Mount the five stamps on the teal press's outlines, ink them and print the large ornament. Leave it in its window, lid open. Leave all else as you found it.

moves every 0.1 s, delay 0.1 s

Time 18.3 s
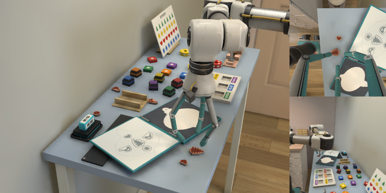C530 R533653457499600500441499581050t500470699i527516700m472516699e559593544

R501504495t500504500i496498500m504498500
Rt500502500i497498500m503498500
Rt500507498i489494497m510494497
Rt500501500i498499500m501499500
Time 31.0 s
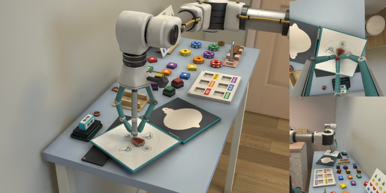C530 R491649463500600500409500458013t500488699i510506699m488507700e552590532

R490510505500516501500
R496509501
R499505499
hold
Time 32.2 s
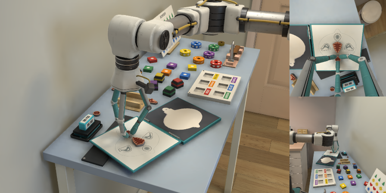C530 R488653466499600500403499476013t500488699i510506699m488507700e552592531

hold
R501502499
Ri498499499m503499499
Rt500501500i499500500m501500500
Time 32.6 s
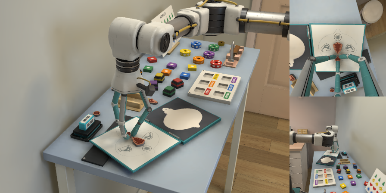C530 R488654466499600501403499475013t500488700i510506699m488507700e551592531

Rt500499500i501500500m499500500
Rt500498500i501501500m499501500
Rt500497500i502501500m498501500
Rt500497500i502502500m497501500
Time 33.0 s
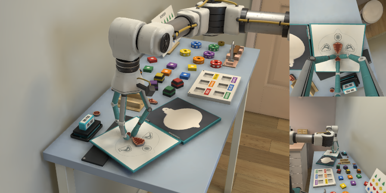C530 R488655466499600501403499475015t500487700i511507699m487508700e552592531

Rt500496500i503502500m497502500
Rm497502500
Rt500497500m499501500
hold
hold
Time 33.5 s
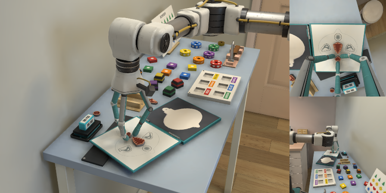C530 R488655466499600501403499475023t500482699i514509699m484510700e552593531

hold
R501496498e500495500
R500492499
R496488504500503500500
R491486512500507501500t500497500i504502500m498501500
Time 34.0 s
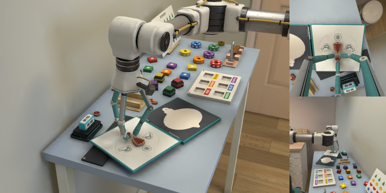C530 R488653466499600501403499475023t500482699i514509699m484510700e552591531

R482489525500513501500t500495500i506503500m496502500
R474493537501519502500
R467497547501524502500
R463500552500527503500
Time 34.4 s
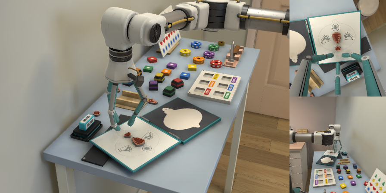C530 R482650475498600501400498491033t500477699i520512699m480512700e552589533

R462501554500528503500
R463502553500528504500e501499502
R467505547500525503500e499499498
R473508539500521503500
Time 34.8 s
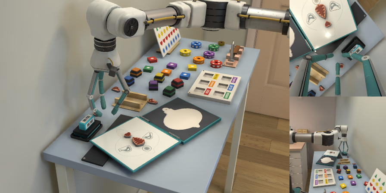C530 R469651493496600502403495523034t500477699i520512699m480512700e553589534

R481509526500514502500
R490509515501508502500
R496506506
hold
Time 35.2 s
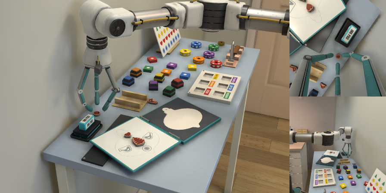C530 R463654502494600502408494538034t500477699i520512699m480512700e553590534

hold
hold
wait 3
R500502498
R500505498500501501500
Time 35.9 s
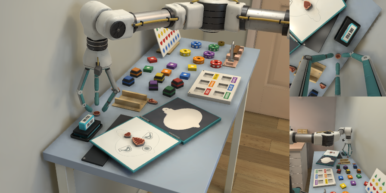C530 R462655502494600503408493538034t500477699i520512699m480512700e553591534

R500509498501501502500
R500511499501501502500
R500509499501501502500
R500506499
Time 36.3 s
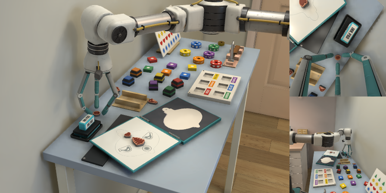C530 R462658502492600504408491539034t500477699i520512699m480512700e553592534

R500503499
R501501499
hold
Rt500503500i498499500m503498500
Rt500508500i493496500m508496500
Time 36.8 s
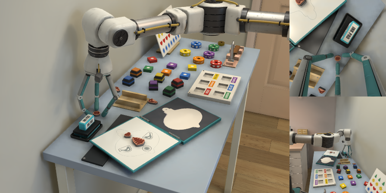C530 R462660502491600504409490540034t500477699i520512699m480512700e553593535

Rt500501500i498499500m502499500
Rt500505499i492496498m508496498
Rt500507498i491495497m509494497
hold
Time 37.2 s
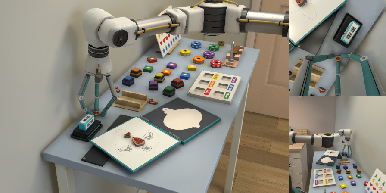C530 R462660502491600504409490540021t500483699i515509699m486508699e553593535

hold
hold
Rm508496497
hold
Rm508497497
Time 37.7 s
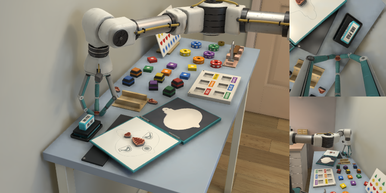C530 R462660502491600504409490540018t500485699i514508698m487507699e553593535

hold
hold
R501496499t500503499i494497498m506497498
R501492498i495498499m504498499
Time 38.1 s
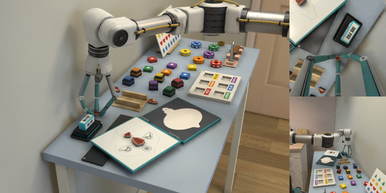C530 R462660502491600504409490540018t500485699i514508699m487508699e553593535

R504487495t500502500i496498499
R508484489500501500500t500501500i496499499m503499499
R518484476500502500500
R529486464500503500500i496499499e503495506
